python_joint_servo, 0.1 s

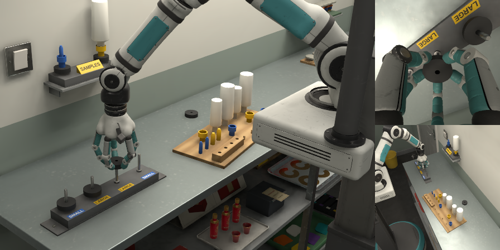R joints -34 47 95 0 38 34, 530 321 102, 0 0 -100, 100 1 0, 43, tips 0 -29 146, 26 -8 146, 16 24 146, -17 24 145, -27 -9 146. Torso joints 820. Base. Camera -490 1265 865, 57 -70 -42, -76 -64 4
arm.servo_j([-0.598, 0.823, 1.650, -0.002, 0.664, 0.594])
arm.gripper.move(0.043)
arm.move_thumb(0.000, -0.029, 0.146)
arm.move_index(0.026, -0.008, 0.146)
arm.move_middle(0.016, 0.024, 0.146)
arm.move_ring(-0.017, 0.024, 0.145)
arm.move_little(-0.027, -0.009, 0.146)
torso.move(0.820)
base.move(0.000, 0.000, 0.000)

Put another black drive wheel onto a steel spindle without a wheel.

arm.servo_j([-0.598, 0.835, 1.646, -0.001, 0.657, 0.593])
arm.gripper.move(0.028)
arm.move_thumb(0.000, -0.008, 0.135)
arm.move_index(-0.003, 0.001, 0.129)
arm.move_middle(0.001, -0.002, 0.130)
arm.move_ring(-0.002, 0.001, 0.131)
arm.move_little(-0.001, 0.001, 0.131)
